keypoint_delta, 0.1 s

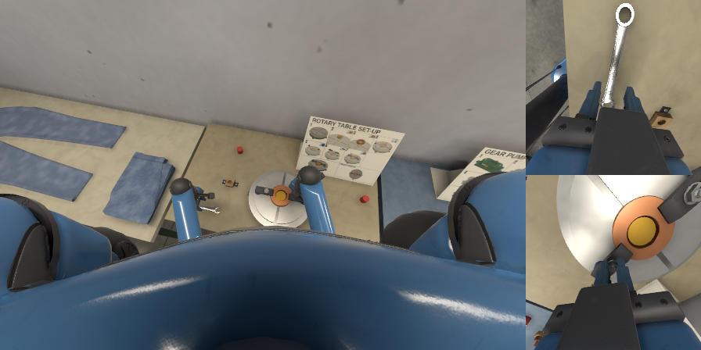R 157 767 251, 0 100 1, -66 0 75, 16. L -302 834 233, 0 100 0, 20 0 98, 43. Base. Camera 890, 0 91 42, 100 0 0

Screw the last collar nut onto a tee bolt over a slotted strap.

R501501500481500508519500493 L500500500 B500500500
